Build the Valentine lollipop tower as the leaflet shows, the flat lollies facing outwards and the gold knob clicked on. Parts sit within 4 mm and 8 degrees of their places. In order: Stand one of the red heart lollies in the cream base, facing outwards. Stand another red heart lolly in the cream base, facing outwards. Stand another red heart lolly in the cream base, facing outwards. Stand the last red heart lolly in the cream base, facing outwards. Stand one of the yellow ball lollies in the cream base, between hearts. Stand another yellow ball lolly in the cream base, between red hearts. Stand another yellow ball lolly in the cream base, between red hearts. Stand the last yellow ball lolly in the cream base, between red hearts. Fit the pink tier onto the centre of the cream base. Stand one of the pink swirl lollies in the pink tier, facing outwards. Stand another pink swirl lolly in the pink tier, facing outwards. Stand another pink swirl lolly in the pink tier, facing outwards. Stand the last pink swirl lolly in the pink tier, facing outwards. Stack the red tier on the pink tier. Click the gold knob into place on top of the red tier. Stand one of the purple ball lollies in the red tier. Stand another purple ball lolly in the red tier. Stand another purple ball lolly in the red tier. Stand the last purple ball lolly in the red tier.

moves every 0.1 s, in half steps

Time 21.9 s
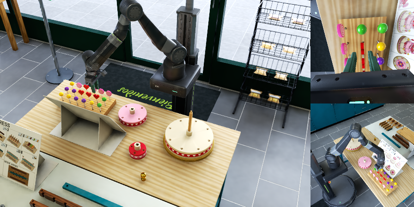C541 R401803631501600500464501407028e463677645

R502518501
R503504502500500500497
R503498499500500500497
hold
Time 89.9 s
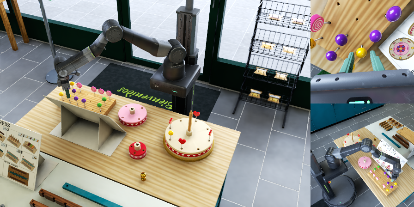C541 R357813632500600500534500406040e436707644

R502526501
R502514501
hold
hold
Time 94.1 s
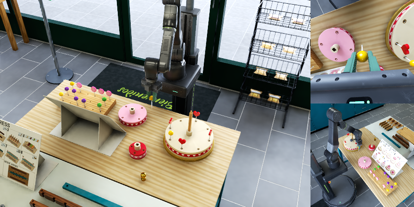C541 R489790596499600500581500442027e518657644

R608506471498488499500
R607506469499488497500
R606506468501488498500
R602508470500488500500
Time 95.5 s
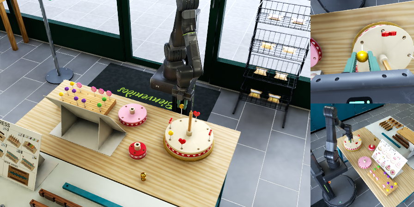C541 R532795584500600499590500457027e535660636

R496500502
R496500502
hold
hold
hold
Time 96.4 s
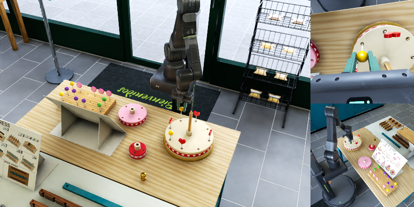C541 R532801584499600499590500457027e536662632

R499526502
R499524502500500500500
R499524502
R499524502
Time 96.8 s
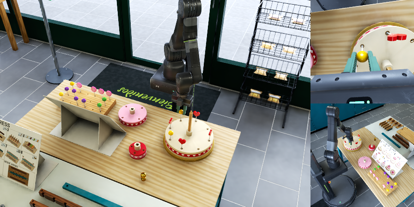C541 R532807584499600499590500457027e538665626

R499524502
R499522502
R499512502
hold
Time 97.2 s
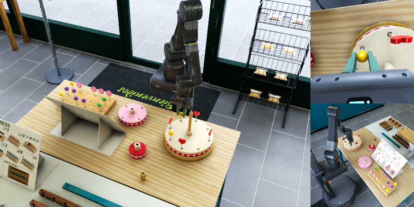C541 R532810584499600499590500457027e539667622

hold
R499500502500500500513
hold
hold
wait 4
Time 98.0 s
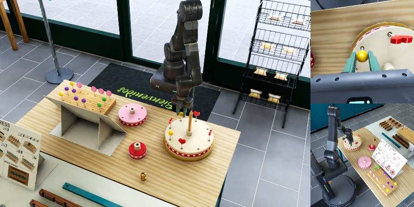C541 R532810584499600499590500457039e539667622

hold
R499490502
R499472502
R495454504
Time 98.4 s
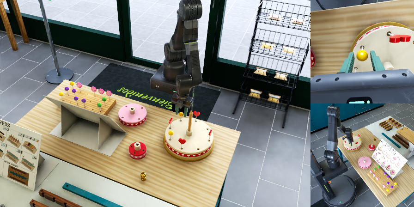C541 R532809584499600499590500457040e538666624

R487442506
R461448511500502500500
R424466522500504500500
R401484529500504500500
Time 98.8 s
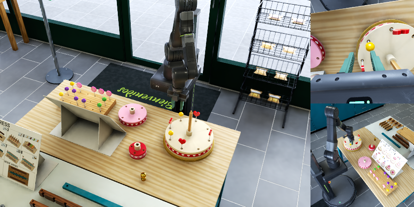C541 R526798585499600499590500456040e532660634

R394496532500504500500
R393502531500504500500
R393502531500506500500
R393504531
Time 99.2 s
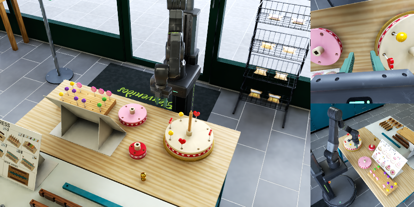C541 R500797593501600499588499453040e520659636

R394504532501504503500
R394504532501504503500
R393504531501504503500
R393504531501504503500
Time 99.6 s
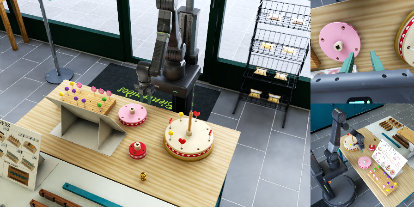C541 R477798599500600499587499450040e509660636

R392504533500504500500
R393504531500504500500
R393504531501504503500
R394504532501504503500
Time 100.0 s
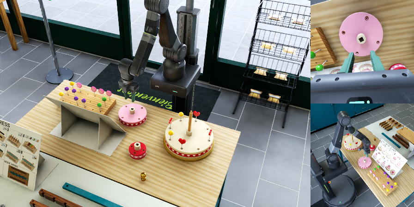C541 R454799606500600499585499448040e496663637

R394504532502506501500
R393504531
R394504530501504503500
R395502531501504503500
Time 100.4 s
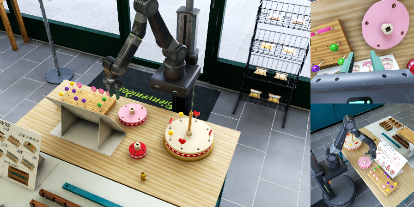C541 R431800613500600499583499445040e482668638

R397502532500504500500
R397502532500504500500
R395504531501504503500
R395502531501504503500
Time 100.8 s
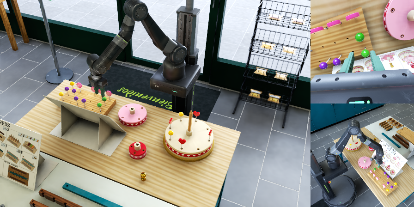C541 R408801619500600499582499442040e468675640

R397502532500504500500
R397502532500504500500
R397502532502504501500
R398502530501506503500
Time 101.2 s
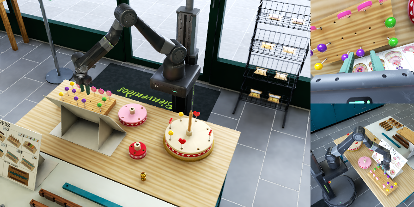C541 R387802625501600499580499440040e455685643

R398502530
R397502532499504502500
R397502532500504500500
R400504531502504501500
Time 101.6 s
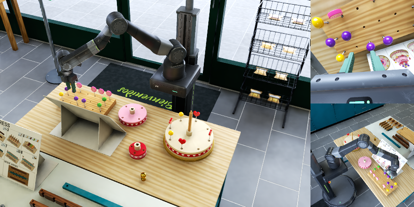C541 R365802632501600499578499437040e441698646

R404506529501504503500
R423512524499504502500
R453520516
R477518507
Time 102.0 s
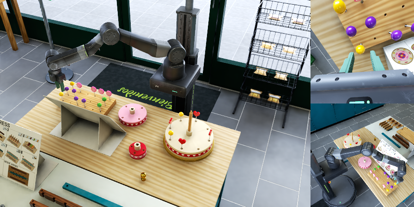C541 R345806638501600499576499435040e431714648

hold
hold
hold
hold
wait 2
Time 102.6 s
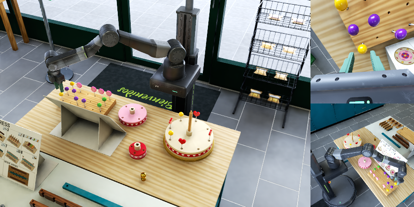C541 R344807638500600499576499435040e430716648

R506496501
hold
hold
R503498499
hold
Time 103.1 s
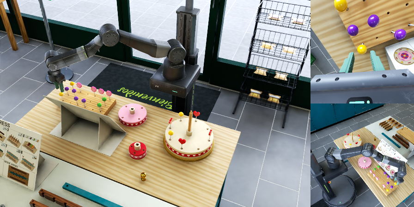C541 R344807638500600499576499435040e430715648

R503500499
R504510500
R505524499
R505534499502502501500
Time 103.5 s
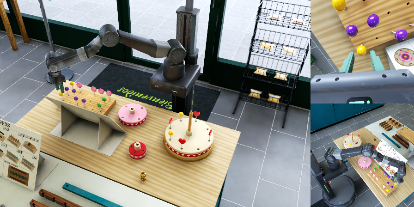C541 R344809638500600499576499435040e430716648

R504538500
R504534500500500500500
R503526499
R502514501
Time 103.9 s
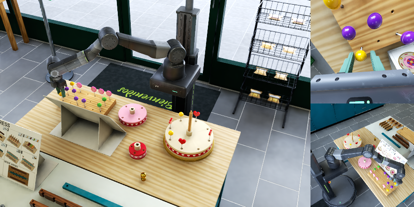C541 R345817637500600500576500435040e429720647

hold
hold
R504496500500500500460
hold
